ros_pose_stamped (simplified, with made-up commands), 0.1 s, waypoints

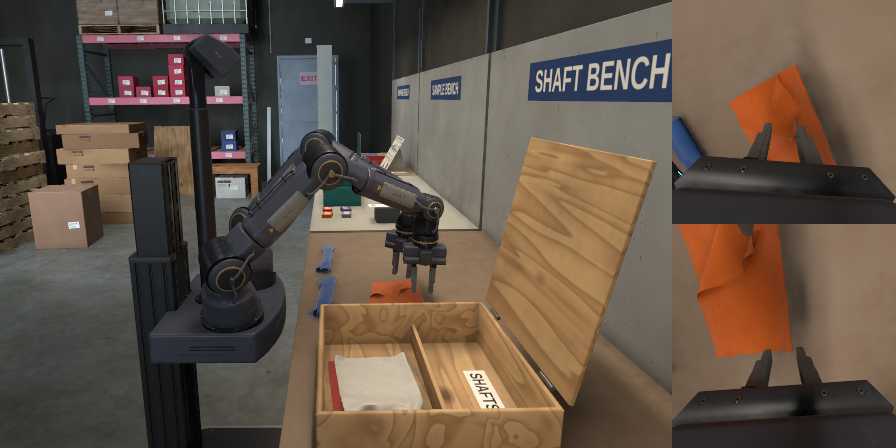R 563 -61 872, -2 0 -100, 100 -6 -3, 34. L 528 107 860, -9 7 -99, 86 -50 -11, 34. Base. Camera 336 -1410 1374, 0 97 -23, 100 0 -1
right_pose: {position: {x: 0.5634, y: -0.0613, z: 0.8722}, orientation: {x: -0.728, y: -0.686, z: 0.007, w: 0.010}}
right_gripper: {position: 0.0341}
left_pose: {position: {x: 0.5281, y: 0.1070, z: 0.8604}, orientation: {x: -0.867, y: -0.496, z: 0.021, w: 0.050}}
left_gripper: {position: 0.0337}
base: {forward: 0.0000, left: 0.0000, turn_left: 0.000}

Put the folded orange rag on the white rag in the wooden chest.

right_pose: {position: {x: 0.5636, y: -0.0614, z: 0.8727}, orientation: {x: -0.728, y: -0.686, z: 0.008, w: 0.010}}
left_pose: {position: {x: 0.5398, y: 0.1216, z: 0.8713}, orientation: {x: -0.820, y: -0.573, z: 0.007, w: 0.005}}
base: {forward: 0.0002, left: 0.0005, turn_left: 0.000}
